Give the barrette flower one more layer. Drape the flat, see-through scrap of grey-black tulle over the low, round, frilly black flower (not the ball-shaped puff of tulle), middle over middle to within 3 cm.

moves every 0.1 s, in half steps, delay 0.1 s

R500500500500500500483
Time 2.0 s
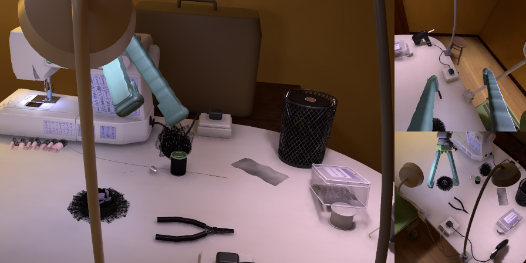C525 R492572410551565443462458418140e424436415

R508506511502496501500
R520516526504492502465
R534526543507486504500
R546536555511480506460
R554542566512478506460
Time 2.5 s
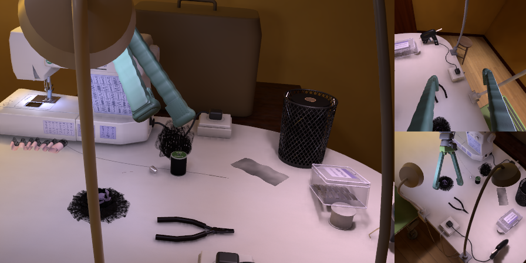C525 R499578419554569451471461413131e427439416

R558546571514476507460
R558546575516474508460
R558544575516472508460
R558546575517472506460
R558548575517472506460
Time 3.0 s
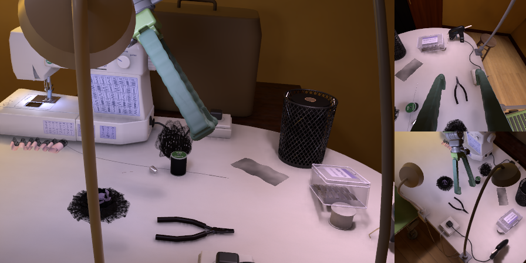C525 R515590439557578473495471405087e435447416

R559546573517472506460
R559546573519472507460
R558548575520470508467
R558548575520470508500
R554546571520472506500
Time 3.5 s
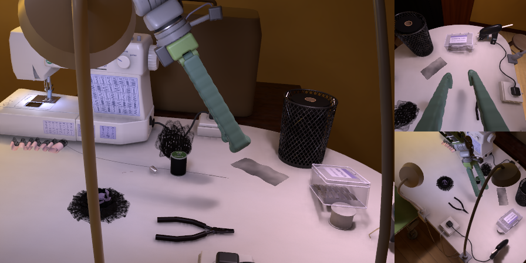C525 R530604459554584499521486403042e445459414

R549544566521472504500
R541536555519476503500
R531526541514482503500
R520514526511488501500
R509506514
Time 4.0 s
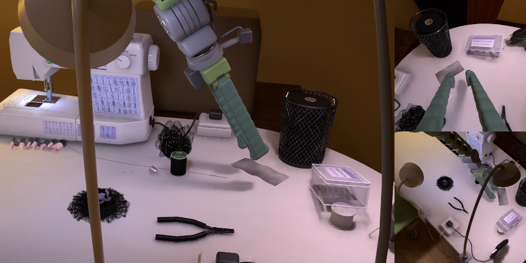C525 R539612471550585519538498408036e452468412

hold
R502500501
hold
hold
R511508506
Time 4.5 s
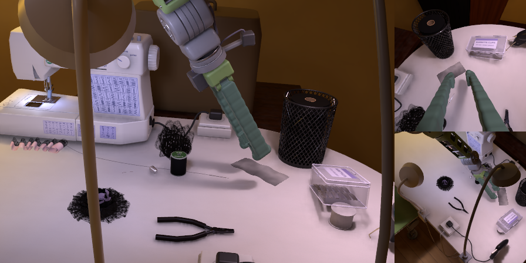C525 R540613472550584521539500408036e454469411

R528524512
R542538519
R551548524
R549550523
R542548519
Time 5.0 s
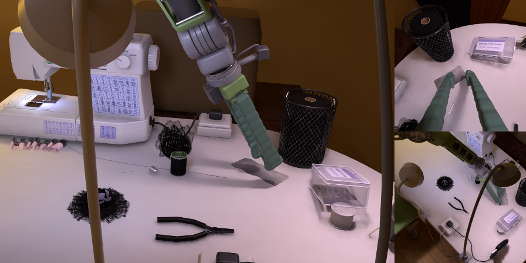C525 R550623477549585521539500408036e457487412

R529542513
R519536507
R512530506
R507526504501500498464
R504518502
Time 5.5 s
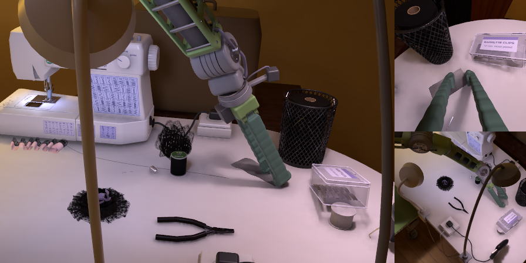C525 R555631479549584521539500408036e458501412

R501520498
hold
hold
hold
hold
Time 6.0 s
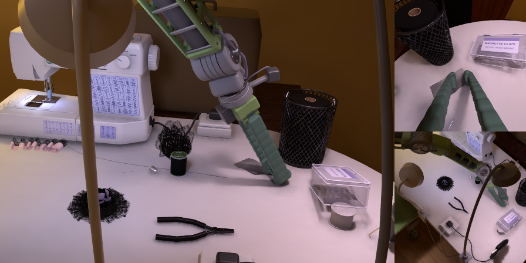C525 R556631480550584522539500408017e458502411

hold
hold
hold
hold
hold
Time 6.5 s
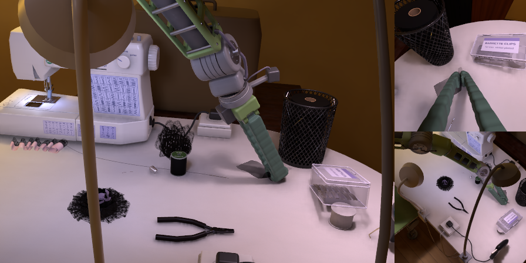C525 R556631480550584522539501408001e458502411

hold
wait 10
R495502493
R493480492
R488450494
R477424493499502502500
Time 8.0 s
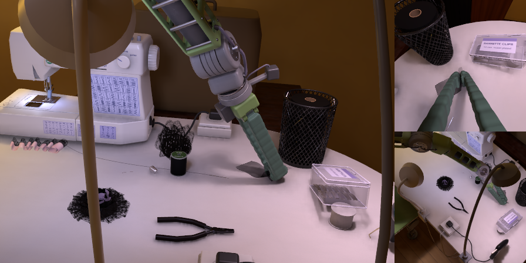C525 R554627479550584521539500408001e458494412

R461418489
R446424483498502504500
R427432476498502504500
R415440472498504504500
R407452470
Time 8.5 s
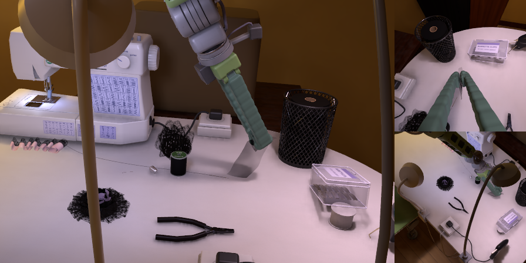C525 R539607474549584521538501407001e452465411

R402464467
R398474467496504503500
R397482465
R403490466498502504500
R415494469498502504500
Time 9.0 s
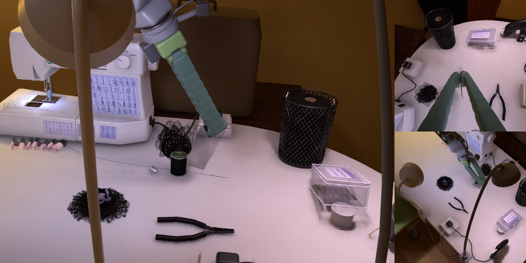C525 R513599466549585519536500407001e440446412

R430498475
R442502481
R460502486499502502500
R473502491
R487500495
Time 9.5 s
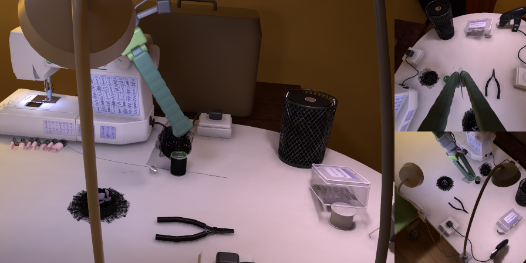C525 R499599461548586518535500406001e434441413

R496500498
hold
hold
hold
hold
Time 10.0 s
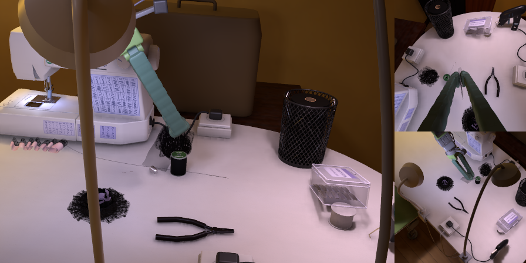C525 R498599461548586518534500406001e433441413

hold
hold
hold
hold
hold
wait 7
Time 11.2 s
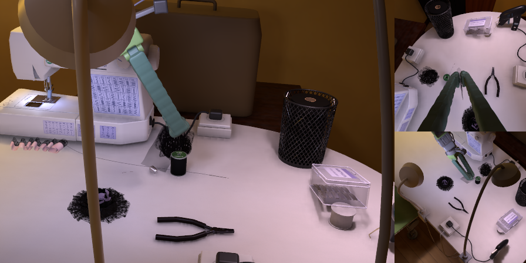C525 R498599461548586518534500406001e433441413

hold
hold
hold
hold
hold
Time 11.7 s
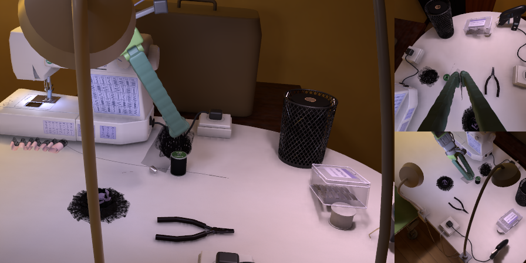C525 R498599461548586518535500406001e433441413

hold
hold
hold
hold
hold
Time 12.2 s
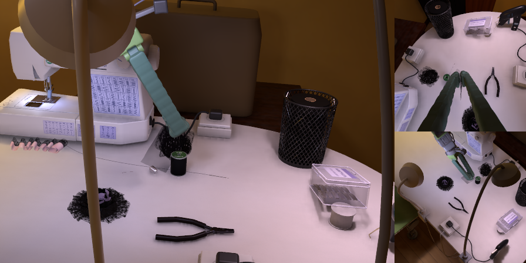C525 R498599461548586518535500406001e433441413

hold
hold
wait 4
R475502501499502502500
R448506500
R423512501499504502500
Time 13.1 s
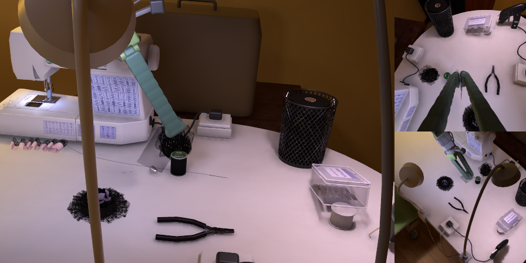C525 R493599461547586517534500406001e431440414

R408518500498506504500
R401522496498506504500
R401526491498506504500
R412534484497506505500
R430544475
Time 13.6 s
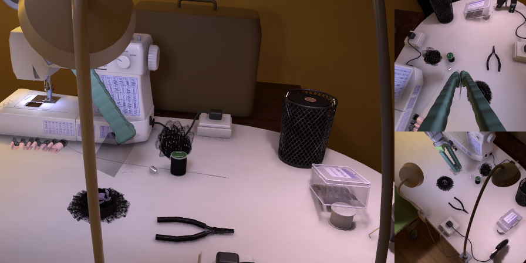C525 R470605460547587514529500404001e419440421

R463550463500502504500
R491552452
R510546451
R514540451500500500500
R513532453
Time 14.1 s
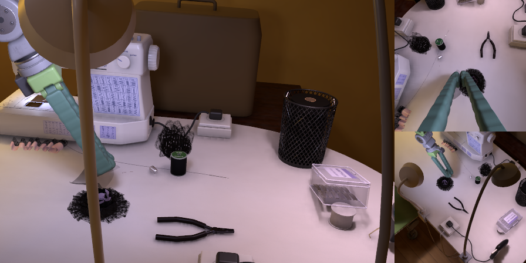C525 R464619447545589513527500404001e422450426

R513526453
R512522455
R510518458
R509512464
R508508472500500500533
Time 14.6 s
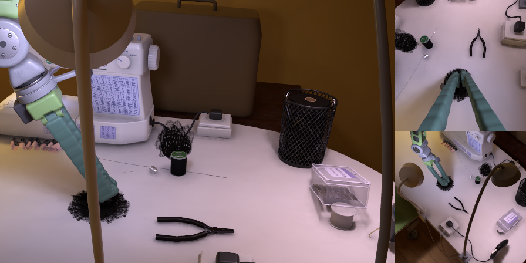C525 R467624436545588513527500404001e430455424

R504504484
R503502495
hold
hold
R500500500
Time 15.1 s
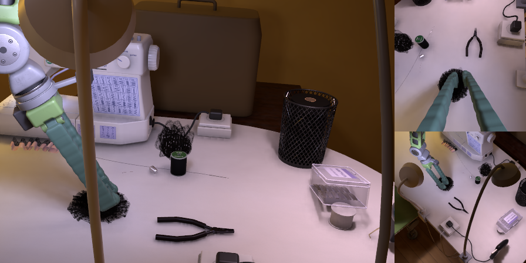C525 R468625433545588513527500404022e431455423

hold
hold
hold
hold
hold
R498480499500500500507
